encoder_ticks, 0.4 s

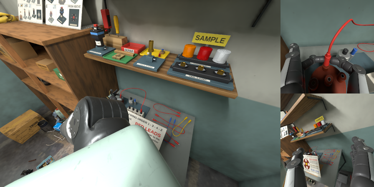R joints -16 51 51 142 -53 29 -165, 406 -226 575, 51 86 -7, 80 -50 -34, 126, tips 0 -75 145, 23 74 147, 0 74 147, -23 74 147. L joints -36 33 52 61 -34 29 120, 272 782 117, 90 29 -32, 32 -95 5, 8, tips 0 13 127, 23 -84 143, 0 -12 129, -23 -89 140. Torso joints 938. Base. Head 61 43. Camera 90 68 811, 35 64 -68, 88 -48 0
1871,2629,2631,3663,1442,2380,166,126,0,-75,145,23,74,147,0,74,147,-23,74,147,1638,2422,2642,2747,1661,2372,3410,8,0,13,127,23,-84,143,0,-12,129,-23,-89,140,938,0,0,2048,2744,2538

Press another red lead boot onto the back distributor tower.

1876,2635,2626,3667,1446,2373,174,126,0,-75,145,23,74,147,0,74,147,-23,74,147,1649,2427,2625,2710,1661,2386,3400,0,0,-1,118,23,-88,140,0,12,112,-23,-89,140,937,0,0,2048,2742,2538
